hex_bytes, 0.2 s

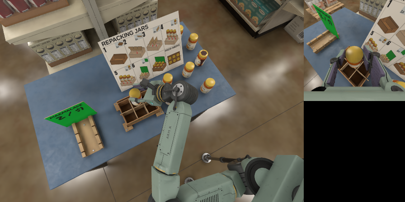R -69 611 249, -70 66 27, 36 1 93, 49. Base. Camera 823, 0 94 33, 100 0 0

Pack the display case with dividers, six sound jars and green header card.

8876FD9BD83C80D7B6AA7800800800
